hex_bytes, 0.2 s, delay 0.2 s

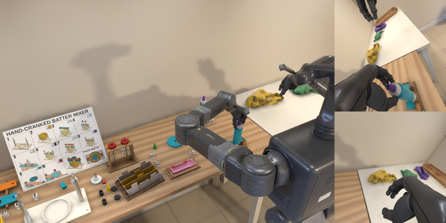R 557 771 1219, -27 95 17, 35 -7 93, 30, tips 15 24 124, 23 69 125, 6 69 126, -10 40 66, -21 39 60. L 325 895 1118, 0 100 0, -74 0 -67, 22, tips 15 -26 124, 24 -67 125, 6 -60 124, -10 -42 56, -22 -42 51. Base. Camera 1059, -2 58 81, 100 4 0

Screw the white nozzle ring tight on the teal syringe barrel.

800800800800800800AF28008008008008008008008008008008008008008008008037F57FF7EC812935EC5800800800800800800800800800800800800800800800800800800
